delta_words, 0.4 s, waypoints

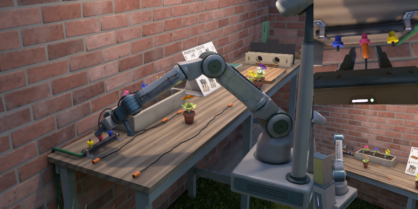R -259 606 1493, -64 65 42, -54 1 -84, 45. Base. Camera 681, -1 31 95, 100 4 0

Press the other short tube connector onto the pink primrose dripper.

R right 40 up 10 near 20 tipaway 4 ccw 8 tipright 9 B500500500
